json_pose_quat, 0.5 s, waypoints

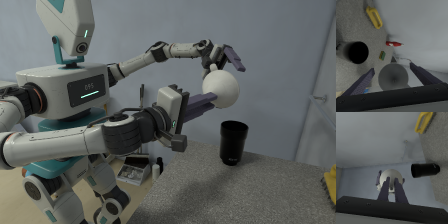R 665 -120 1177, 43 90 4, -20 14 -97, 16. L 695 4 1187, 47 -80 -36, 38 -18 91, 128. Camera 761 -633 1342, -36 86 -36, 92 39 1
{"right": {"position": [0.665, -0.120, 1.177], "rotation": [0.718, -0.652, 0.233, -0.070], "gripper": 0.016}, "left": {"position": [0.695, 0.004, 1.187], "rotation": [0.560, 0.764, 0.309, 0.084], "gripper": 0.128}}

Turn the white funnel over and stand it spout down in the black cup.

{"right": {"gripper": 0.012}, "left": {"position": [0.679, -0.034, 1.186], "rotation": [0.563, 0.762, 0.310, 0.082]}}
